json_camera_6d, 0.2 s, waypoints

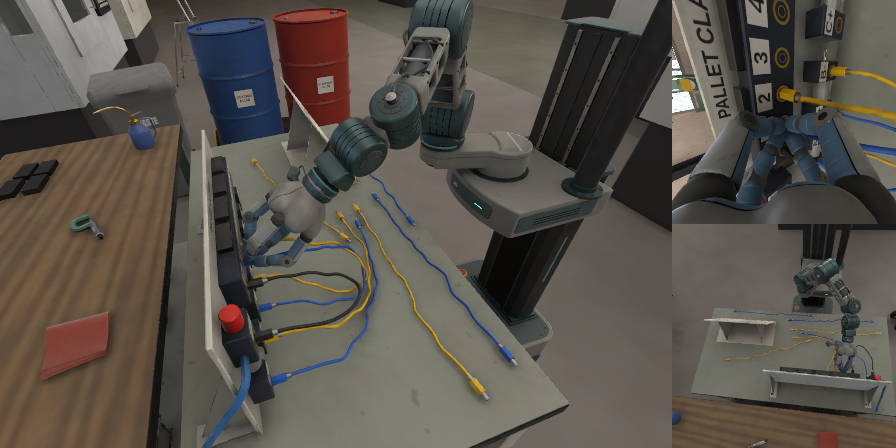R -147 51 592, -70 66 27, 67 74 -9, 8, tips 0 -10 155, 16 0 155, 0 16 155, -8 0 156. Base. Camera 632, -6 -76 -65
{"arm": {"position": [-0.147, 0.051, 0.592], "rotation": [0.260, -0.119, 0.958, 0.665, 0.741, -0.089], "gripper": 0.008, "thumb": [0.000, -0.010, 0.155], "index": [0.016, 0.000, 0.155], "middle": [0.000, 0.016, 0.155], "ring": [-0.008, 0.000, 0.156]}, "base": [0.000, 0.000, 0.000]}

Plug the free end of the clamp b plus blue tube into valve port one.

{"arm": {"position": [-0.147, 0.050, 0.592], "rotation": [0.255, -0.113, 0.960, 0.661, 0.745, -0.088], "gripper": 0.033, "thumb": [0.000, -0.027, 0.158], "index": [0.027, 0.000, 0.158], "middle": [0.000, 0.027, 0.158], "ring": [-0.026, 0.000, 0.158]}, "base": [0.000, 0.000, 0.000]}
